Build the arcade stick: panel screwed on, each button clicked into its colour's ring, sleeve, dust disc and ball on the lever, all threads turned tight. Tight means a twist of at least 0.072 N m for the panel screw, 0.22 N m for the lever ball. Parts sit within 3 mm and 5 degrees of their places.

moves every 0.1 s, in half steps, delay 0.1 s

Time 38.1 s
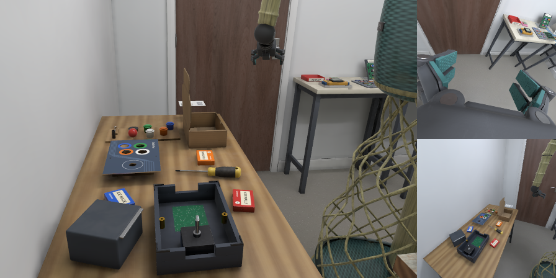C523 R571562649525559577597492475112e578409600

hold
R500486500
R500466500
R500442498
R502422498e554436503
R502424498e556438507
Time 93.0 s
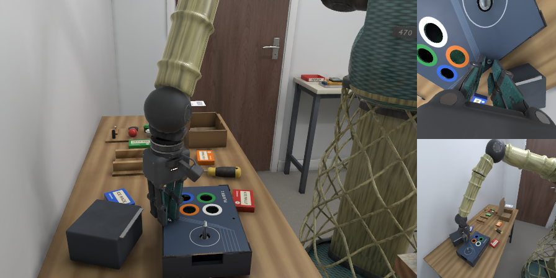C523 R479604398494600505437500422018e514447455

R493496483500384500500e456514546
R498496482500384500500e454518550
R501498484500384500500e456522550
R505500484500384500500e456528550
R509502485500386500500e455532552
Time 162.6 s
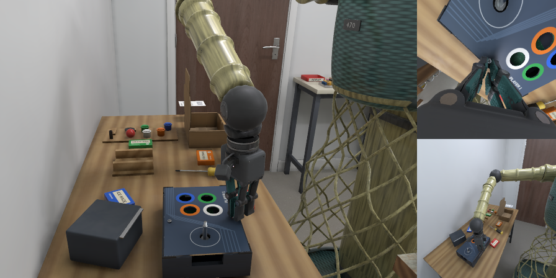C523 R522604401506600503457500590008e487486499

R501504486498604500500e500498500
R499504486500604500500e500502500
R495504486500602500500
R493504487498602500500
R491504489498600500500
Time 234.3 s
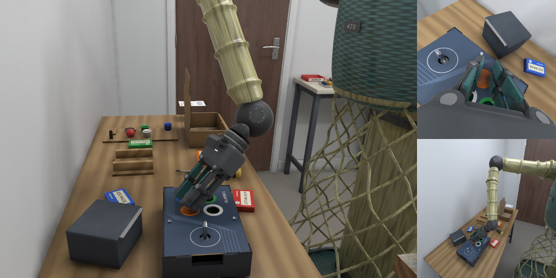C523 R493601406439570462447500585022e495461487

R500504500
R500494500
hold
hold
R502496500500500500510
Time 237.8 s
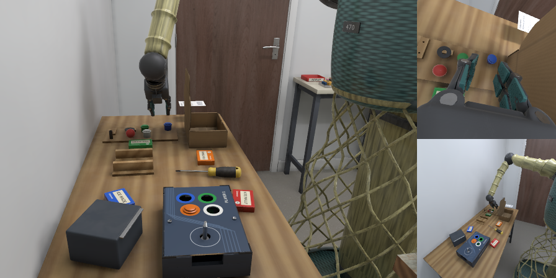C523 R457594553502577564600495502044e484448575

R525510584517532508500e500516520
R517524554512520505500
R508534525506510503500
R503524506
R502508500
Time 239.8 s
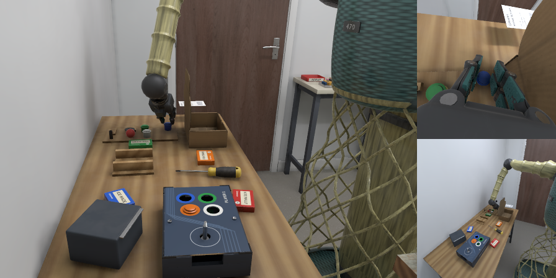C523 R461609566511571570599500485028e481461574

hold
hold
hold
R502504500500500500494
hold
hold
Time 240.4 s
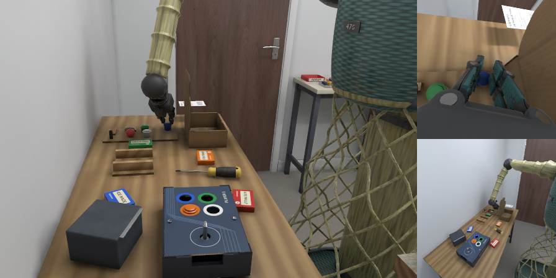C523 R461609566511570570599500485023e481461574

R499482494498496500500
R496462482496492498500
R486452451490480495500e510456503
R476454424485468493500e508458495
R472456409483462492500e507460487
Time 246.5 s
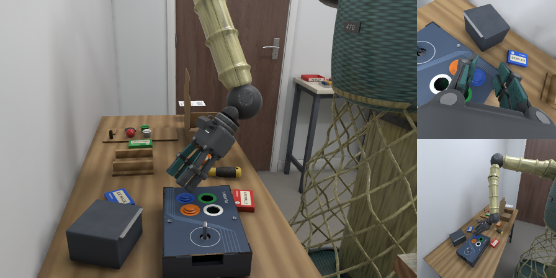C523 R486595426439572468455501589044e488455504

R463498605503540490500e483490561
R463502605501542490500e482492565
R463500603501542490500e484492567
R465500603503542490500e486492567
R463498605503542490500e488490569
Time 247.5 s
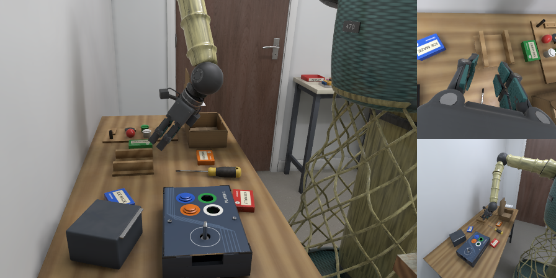C523 R466595482446582517530500595044e481451542

R465498603506540503500e500498552
R463498603505540506500e500500546
R463498601507542509500e500502544
R463498603509542509500e500504542
R465498601509540507500e500508542
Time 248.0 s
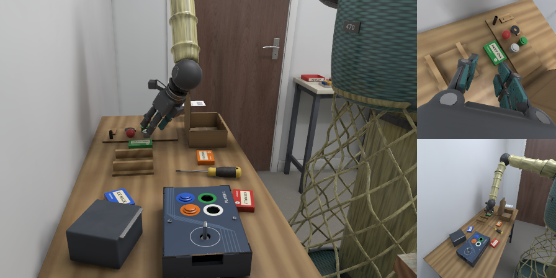C523 R455594510453578541564498577044e481451555

R463496603507540509500e502506544
R465498603507542509500e502510544
R465498601509542509500e502512544
R468504594509538507500e501516538
R473512580507532507500e499520530
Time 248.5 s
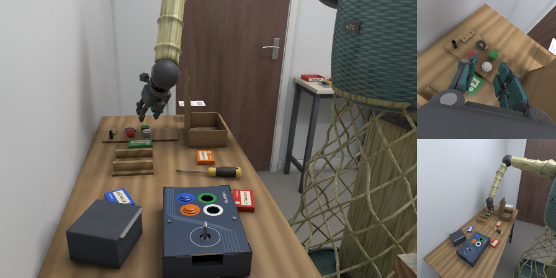C523 R446594537468572562588499548044e482454568

R481524553504520504500
R492532525502510502500
R497524508502504502500
hold
hold
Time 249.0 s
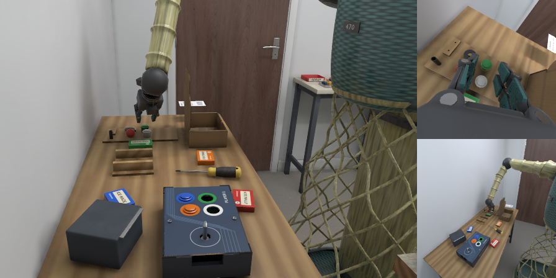C523 R443600545473570566593500538044e481459569

hold
hold
hold
hold
hold
R502498498
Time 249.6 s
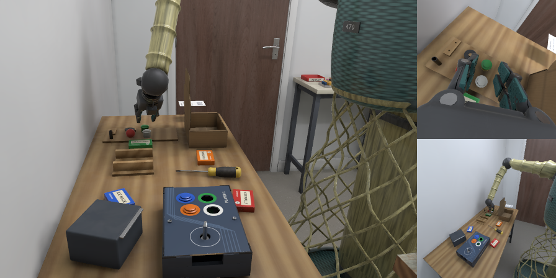C523 R443600545472570566592500538044e481459569

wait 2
R502500498
hold
R500502498500500500484
R500514500
R502530500e495526494
R502536500e494528496
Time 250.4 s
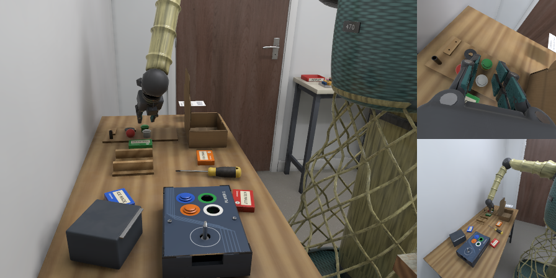C523 R443602544473570566592500538028e480462568

R500530500e495524492
R500524500e497516494
R502518498e497518494
R502508498
hold
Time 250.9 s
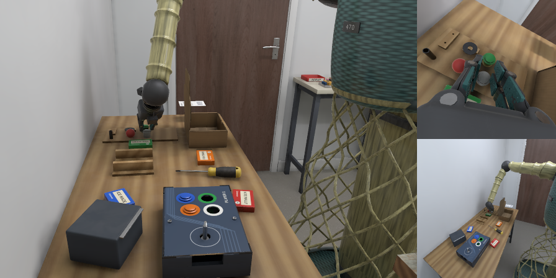C523 R443609544473570566592500538028e479466566

R502504500500500500490
hold
hold
hold
hold
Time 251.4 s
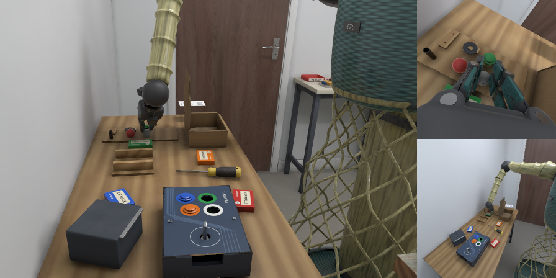C523 R443609544472569566592500538022e479466566

R502504500500500498495
hold
hold
R505482492498498500500
R510462481498492498500
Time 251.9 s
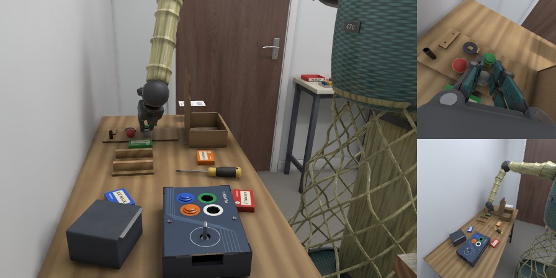C523 R443608544472570566592500539022e479465566

R522454452496482496500e506460497
R537462423495474494500e504466480
R542466407495470494500e503466468
R540468403495468494500e503466464
R540470403495466494500e503468464
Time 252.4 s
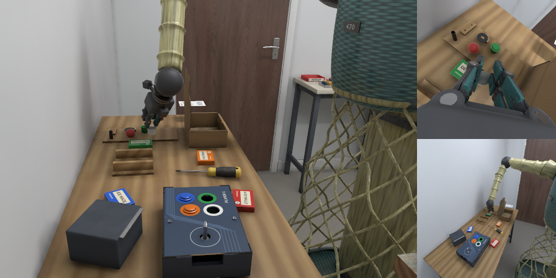C523 R452598524461574555580498560022e480455560

R542470405493466493500e505468462
R542470405493468493500e505470464
R542468405495468494500e505472462
R542472403495466494500e506476458
R542478403494466496500e506480452
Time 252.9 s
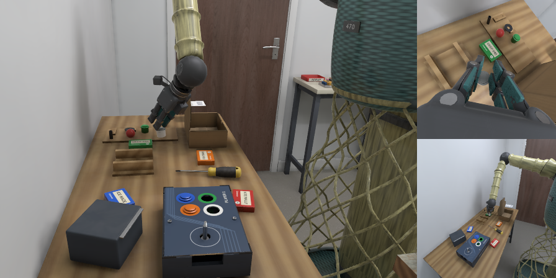C523 R464589499451579537558498582022e482447549

R542482403496466498500e507482444
R543484401496466500500e507490436
R545490399498466502500e506498432
R545496401498468504500e506504428
R543500401499466506500e509506422
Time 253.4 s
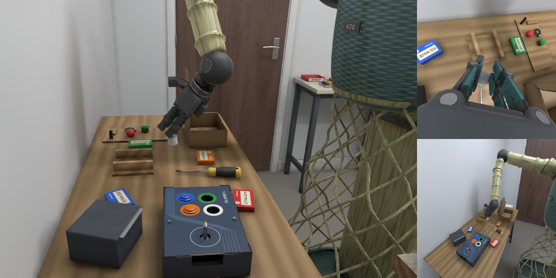C523 R476586472442580518530500595022e484445531

R543500399499466506500e513506421
R545500399499466506500e515506421
R547498400497466506500e519506423
R545498401497466508500e520506425
R545500401499466508500e520510427
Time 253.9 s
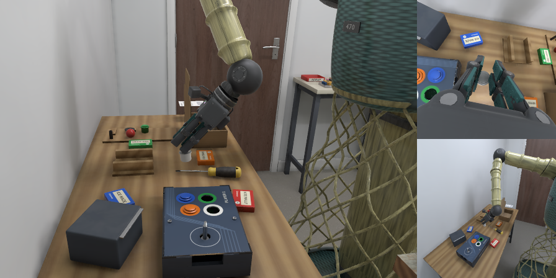C523 R488586445435576498498502600022e489447510

R545500401499466506500e524504428
R545500399499466506500e526506430
R545498399499466506500e528506434
R544500403499466506500e527506438
R540504409497468506500e525508446
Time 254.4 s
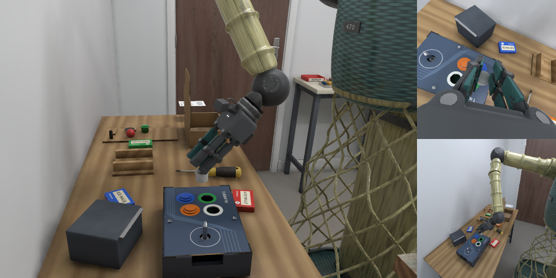C523 R501586419434572477468500595022e496449491

R535512421497472506500e522518450
R522526450500482504500e513528463
R510536477500490502500e502534480
R503526494e499522492
R500508500
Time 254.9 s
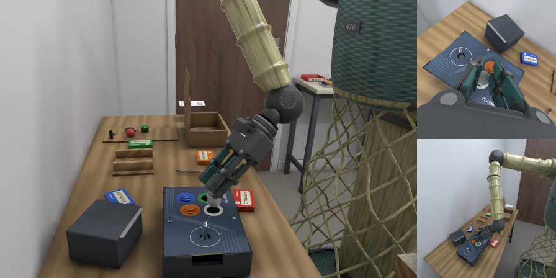C523 R506592406436569467454500589022e500455482

hold
hold
hold
hold
hold
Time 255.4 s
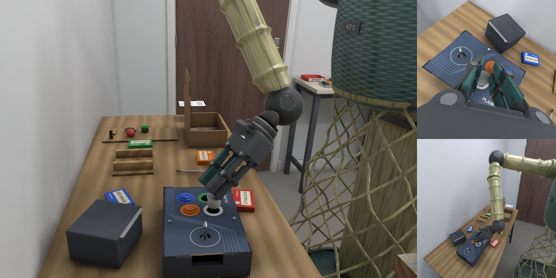C523 R506592406436570467454500589022e500455482

hold
R500500502
hold
hold
hold
R500512500
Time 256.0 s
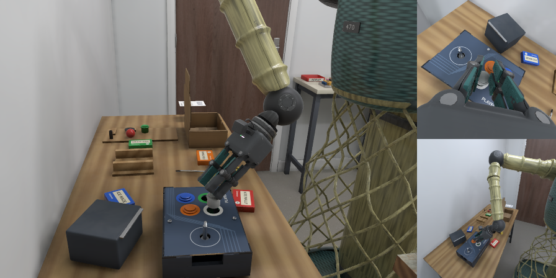C523 R506592407436570467454500589022e499455482

R500524500
R500530500
R500528500
R500530500e494530497
R500532500
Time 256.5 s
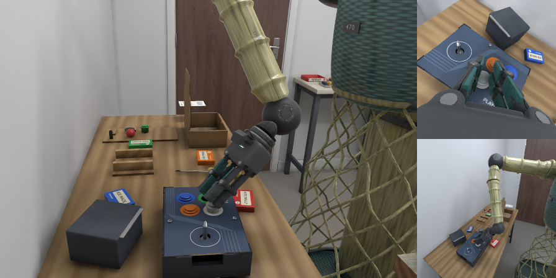C523 R506600407436570467454500589022e499461480

R498532500
R496536498
R496538498
hold
R496526498
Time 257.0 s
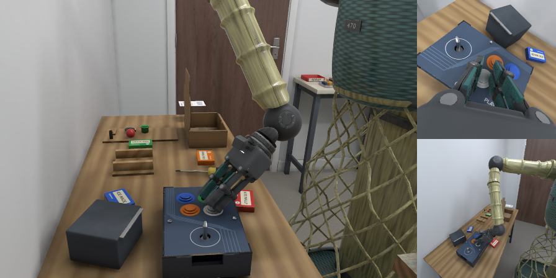C523 R506601407435568467454500589022e499463479

R498514498
R498504498e495500508
R500496500
R500494500
hold
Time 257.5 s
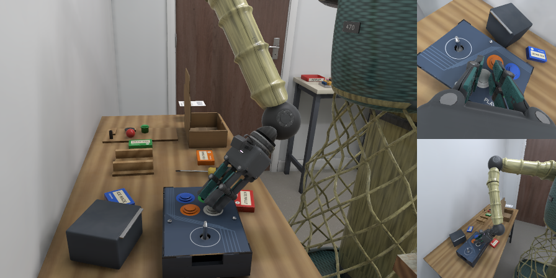C523 R506601407436570467454500589022e499462480

hold
R500496498500500500510
R500496502500500500522
R495480514498504500500
R487466531498510498500
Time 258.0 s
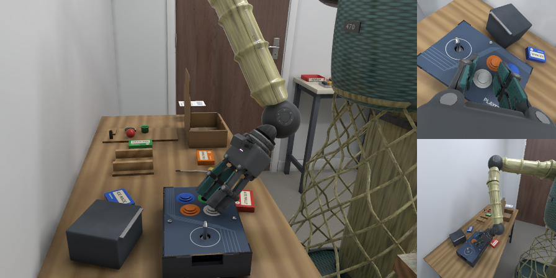C523 R505599408436570468455500589044e499460481

R475472560500518496500e478472548
R463488585501526494500e471486560
R455500599501532492500e468492566
R455500601501532492500e470492568
R458500597501532492500e472492570
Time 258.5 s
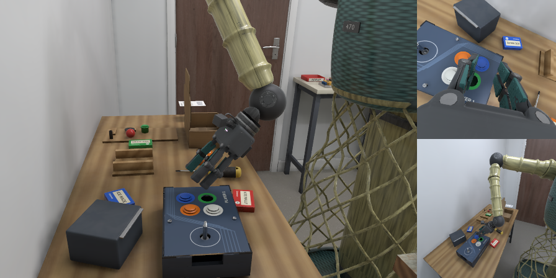C523 R496595430434574483477502597044e491456497

R460498597501532492500e474492572
R457500599503532494500e476492570
R455500599503530494500e478492574
R457500599501530492500e481492577
R459498599501532492500e483490579
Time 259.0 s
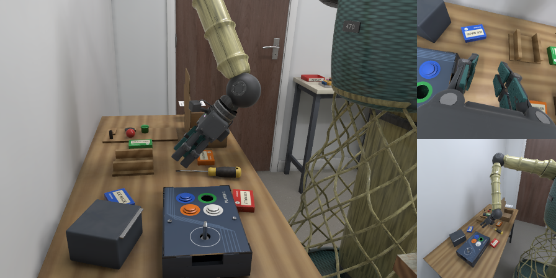C523 R484595456438578502506502600044e485453517

R460498597501532494500e485492579
R458500597503532494500e490492575
R458500597502530496500e492492574
R458498597502530498500e494494572
R460498597504532500500e496494566
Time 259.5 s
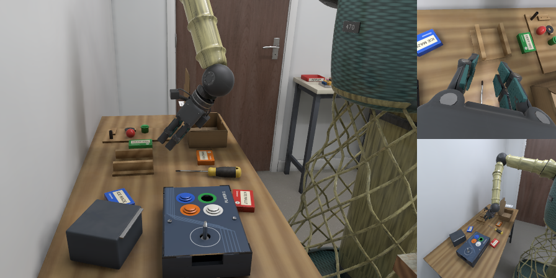C523 R472595482444581520534500594044e481451538

R460498597504532500500e499498562
R458498597506532503500e499498560
R458498597506530504500e501496554
R460498597505530506500e502500552
R458496597505532506500e502504552
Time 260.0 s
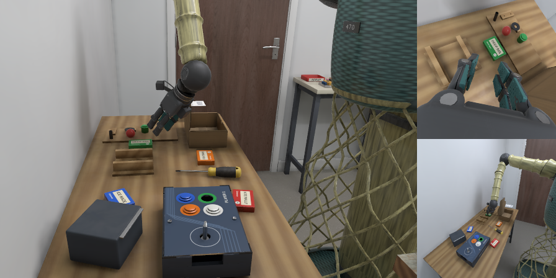C523 R460594509451578538560498580044e481450555

R458498597505532506500e504502552
R460500597506530504500e506504551
R460498597508530505500e506502551
R460496597507530507500e506504549
R460498597505532506500e506506547
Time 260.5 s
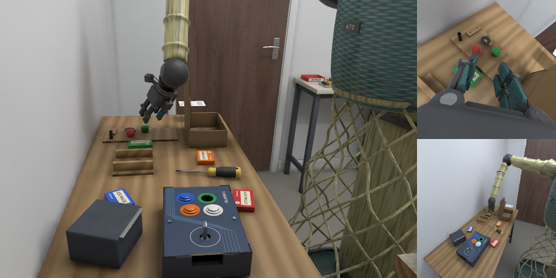C523 R449594535461574555580498560044e482451569

R460498595505530506500e506510545
R463502585505528506500e505512539
R470512574506524504500e502520528
R480524548504516502500
R490534523502508502500
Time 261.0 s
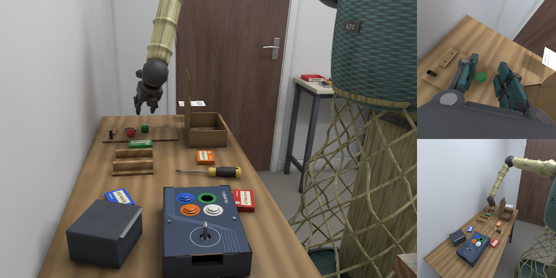C523 R439597556472570566592500539044e483456578

R497524506
hold
hold
hold
hold
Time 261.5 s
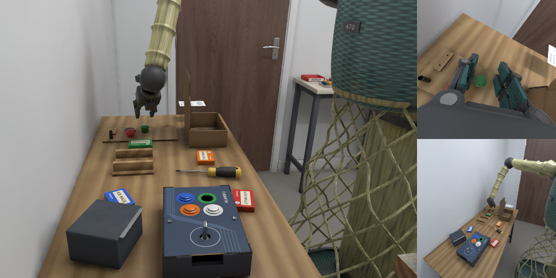C523 R439600557472569566592500538044e482458577

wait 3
R502498498
hold
hold
R500500498
hold
R500502498500500500484
R500514500
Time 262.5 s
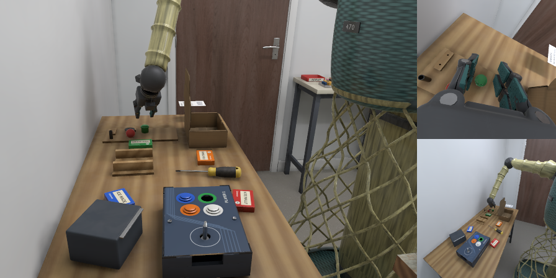C523 R439600557472569566592500538044e482458577

R500528500
R498534500e493528491
R498530500e494528496
R500524502
R502516500
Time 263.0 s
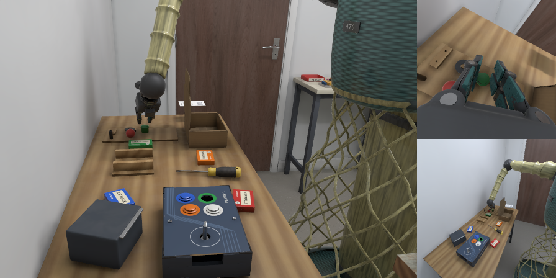C523 R439608557473569567593500538028e481464575

R502508498
hold
R500502500500500500490
hold
hold
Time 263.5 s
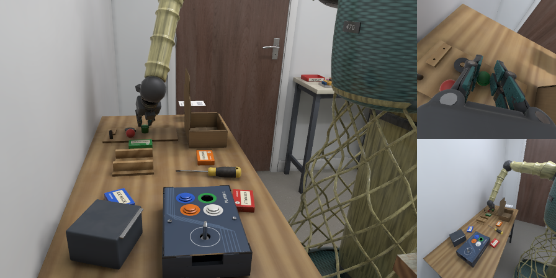C523 R439609557472569567592500538023e480465574

hold
hold
R500502500500500500495
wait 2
R505482490498498500500
R510462479498492498500e507466509
R522454450496482496500e506460497
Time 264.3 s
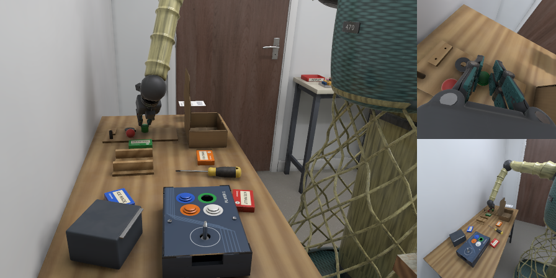C523 R439605555471570565591500541022e481462575

R537460423496474496500e504462482
R542466405495470494500e501466468
R540470403495468494500e501468466
R542470405495466492500e503466468
R542470405493466491500e505466470
